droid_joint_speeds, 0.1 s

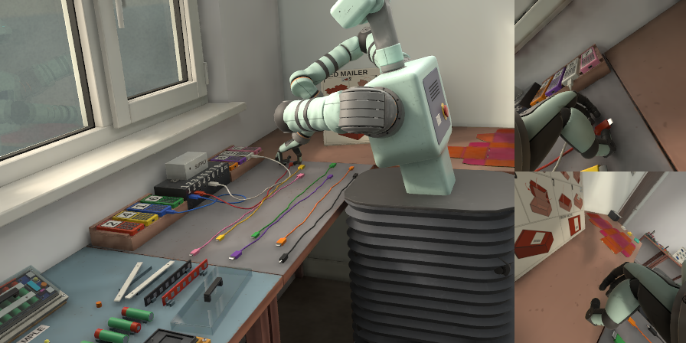R joints 115 84 -113 116 -108 123 -4, 376 -362 100, 4 -17 -98, -98 -19 -1, 9, tips 15 24 90, 14 55 91, 6 36 62. L joints 102 -8 -87 60 -159 94 -93, 495 -225 -3, 2 -17 -98, -97 -25 3, 14, tips 14 -21 91, 14 -58 91, 6 -37 62. Torso joints 157. Base. Camera -239 1489 573, 43 -85 -30, -90 -42 -8

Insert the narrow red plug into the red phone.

[0.02, 0.01, 0.00, 0.00, 0.00, 0.01, -0.01, 0.89, 0.000, 0.000, 0.000, 0.000, 0.000, 0.000, 0.000, 0.000, 0.000, -0.07, -0.01, 0.11, -0.02, -0.15, 0.07, -0.10, 0.82, 0.000, 0.000, 0.000, 0.000, 0.000, 0.000, 0.000, 0.000, 0.000, -0.004, 0.000, 0.000, 0.00]
